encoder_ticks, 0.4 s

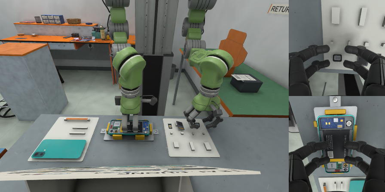R joints -12 -13 62 60 126 139 138, 485 -110 41, 0 0 -100, 100 1 0, 32, tips 18 -24 130, 18 24 130, -18 24 130, -18 -24 130. L joints -6 -30 79 55 135 123 -126, 472 169 33, 8 4 -100, 2 -100 -4, 29, tips 18 23 131, 18 -22 131, -18 -23 131, -18 22 130. Torso joints 741. Base. Camera 861 -71 440, -82 2 -57, 0 100 3
1907,1897,2750,2734,3484,3635,3623,32,18,-24,130,18,24,130,-18,24,130,-18,-24,130,1980,1711,2943,2669,3580,3448,612,29,18,23,131,18,-22,131,-18,-23,131,-18,22,130,741,0,0,2048

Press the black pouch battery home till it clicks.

1907,1903,2727,2742,3500,3614,3639,32,18,-24,131,18,24,131,-18,24,131,-18,-24,131,1980,1711,2943,2669,3580,3448,612,29,18,22,130,18,-23,131,-18,-23,131,-18,22,130,741,0,0,2048
